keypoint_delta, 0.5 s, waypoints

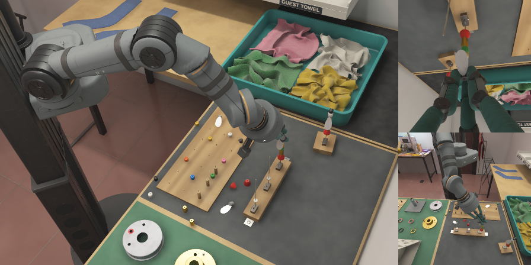R 151 941 795, 41 82 40, -91 40 10, 13. Base. Camera 1908, -7 75 66, 100 9 0

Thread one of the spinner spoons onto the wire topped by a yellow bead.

R499503499489506502511496499 B500500500
